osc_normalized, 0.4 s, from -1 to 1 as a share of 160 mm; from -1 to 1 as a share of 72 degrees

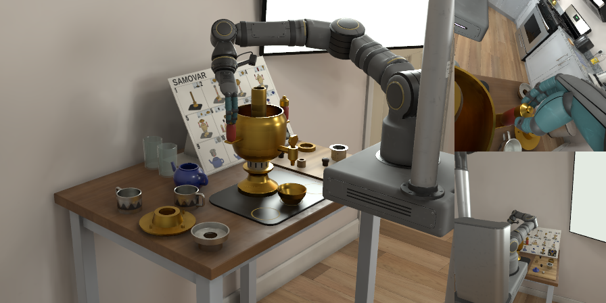R 442 208 236, 0 0 -100, -72 69 0, 20, tips 13 22 104, 20 54 105, 5 55 105. Base. Camera -634 1365 730, 64 -68 -35, -73 -68 -1

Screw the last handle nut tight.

[0.002, 0.003, -0.001, -0.001, 0.000, -0.356, 0.91, 0.003, 0.012, -0.004, -0.001, -0.011, -0.003, 0.000, -0.009, -0.006, 0.000, 0.000, 0.000]
